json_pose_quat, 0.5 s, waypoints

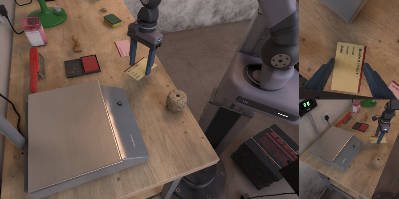R 96 -435 64, 15 -5 -99, -26 -97 1, 75. Camera 651 -177 612, -59 -21 -78, -41 91 6
{"arm": {"position": [0.096, -0.435, 0.064], "rotation": [0.013, 0.988, -0.131, 0.075], "gripper": 0.075}}

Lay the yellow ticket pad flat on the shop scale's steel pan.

{"arm": {"position": [0.141, -0.440, 0.091], "rotation": [0.012, 0.988, -0.132, 0.076], "gripper": 0.070}}
